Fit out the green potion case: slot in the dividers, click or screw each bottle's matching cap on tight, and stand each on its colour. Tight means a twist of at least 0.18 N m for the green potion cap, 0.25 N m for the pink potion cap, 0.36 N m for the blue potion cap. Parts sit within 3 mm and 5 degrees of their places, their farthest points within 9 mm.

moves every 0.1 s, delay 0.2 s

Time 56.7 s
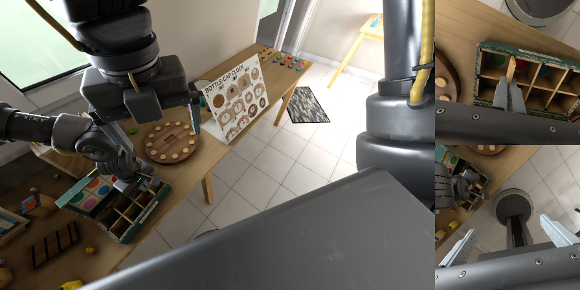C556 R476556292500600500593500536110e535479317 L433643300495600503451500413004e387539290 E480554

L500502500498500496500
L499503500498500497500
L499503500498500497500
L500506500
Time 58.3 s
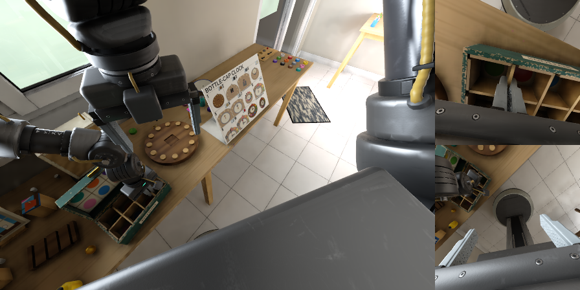C556 R476556292500600500593500536110e535479317 L433657300501600500451500413004e385551289 E480554

hold
L500504500500500500513
hold
hold
hold
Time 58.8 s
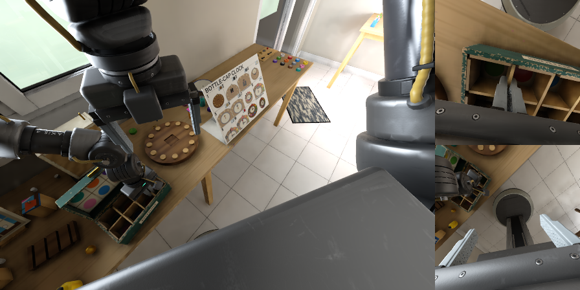C556 R476556292500600500593500536110e535479317 L433657300501600500451500413005e385551289 E480554

L500494501
L500486500
L499475499
L498465498
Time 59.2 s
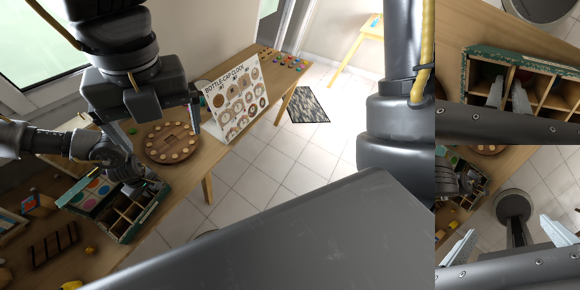C556 R476556292500600500593500536110e535479317 L433655300501600500451500413017e385549289 E480554

L492456495
L484450489
L477448484e478454473
L474448482e477454467
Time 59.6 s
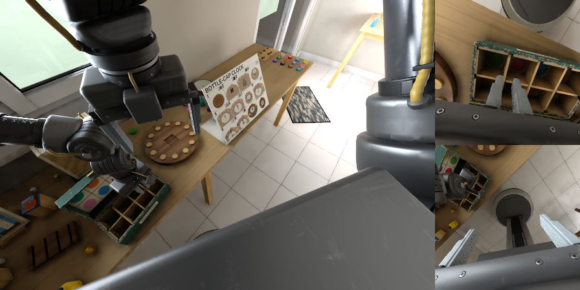C556 R476556292500600500593500536110e535479317 L431642299501600500451500413017e382540286 E480554

L473448482e476454461
L473448482500501500500
L474448482
L475448482
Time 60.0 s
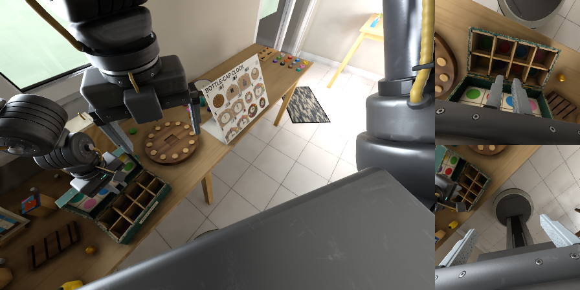C556 R476556292500600500593500536110e535479317 L421620292501600500451501413017e373522273 E480554

L476452483
L479458485499501501500
L484468489
L489477493e497486477
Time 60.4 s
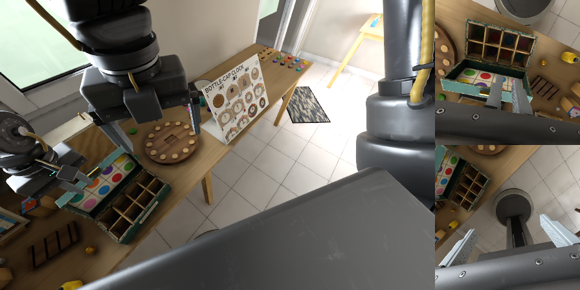C556 R476556292500600500593500536110e535479317 L411600284501600501450501414017e365508253 E480554

L493487496
L497494499
L499498500
hold
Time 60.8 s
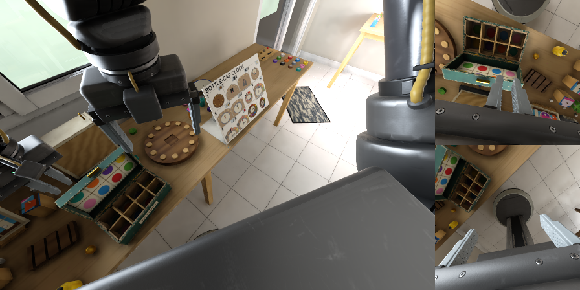C556 R476556292500600500593500536110e535479317 L407592281500600500449500414017e363503242 E480554

hold
hold
B501500495
B503500487
B505500477
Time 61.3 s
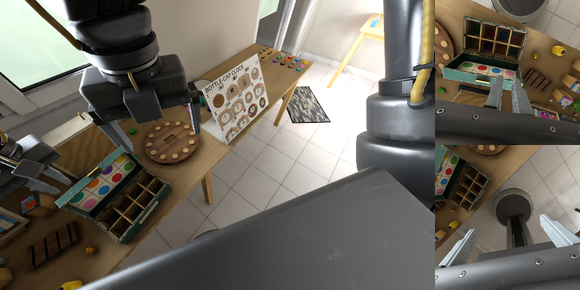C556 R476556292500600500593500536110e535479317 L406591281500600500449500414017e363502242 E480554

B507500467
L501500502 B508500458
L502500502 B510500451
R502500500 B512499443
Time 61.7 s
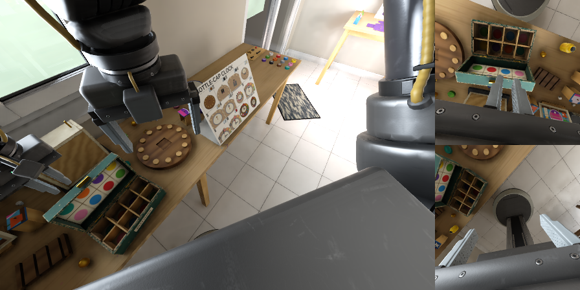C556 R476556292500600500593500536110e534479317 L407591281500600500449500414017e363502240 E480554

B513499436
B514499432
R501500501 B515499429
B516499423
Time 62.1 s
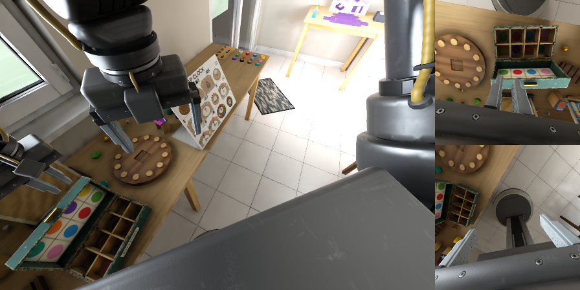C556 R477556292500600500593500536110e533479317 L407592282500600500449500414017e363502238 E480554

B517499420
L501500501 B517499420
B517499419
B516499420
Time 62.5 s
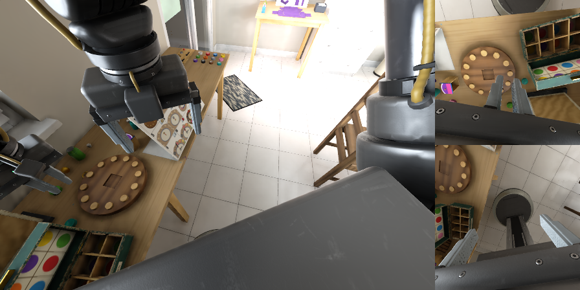C556 R477556292500600500593500536110e533479317 L407592282500600500449500414017e363502237 E480554

B516499422
B516499426
B515499429
B513499435
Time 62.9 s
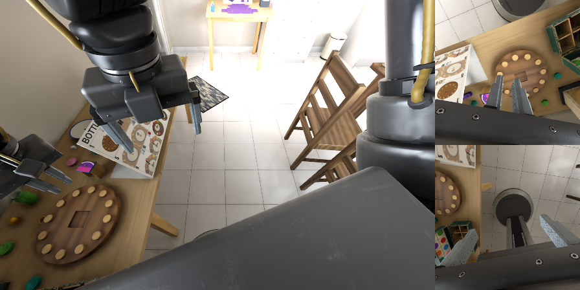C556 R477556292500600500593500536110e535479317 L407592282500600500449500414017e363502243 E480554

B512499441
B511499448
L500499498 B509499457
B508499466
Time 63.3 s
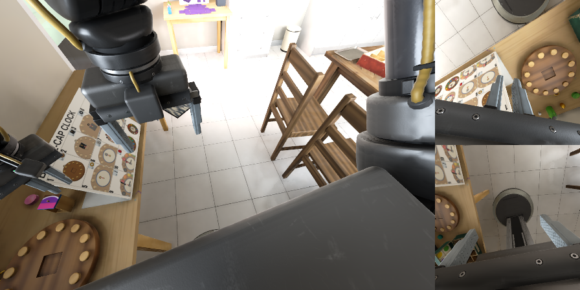C556 R477556292500600500593500536110e535479317 L407592282500600500449500414017e363502242 E480554

B506499473
R499500499 B504500482
R499500499 L499500499 B501500492
hold
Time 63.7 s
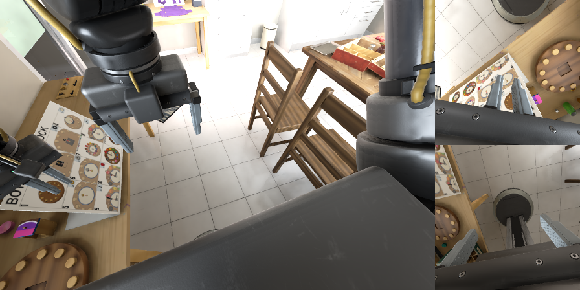C556 R477556292500600500593500536110e535479317 L407591281500600500449500414017e363502241 E480554

hold
hold
hold
L501500501
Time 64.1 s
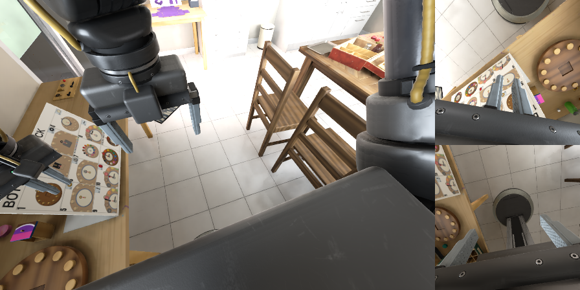C556 R476556292500600500593500536110e535479317 L406591282500600500449500414017e363502243 E480554

hold
hold
hold
hold
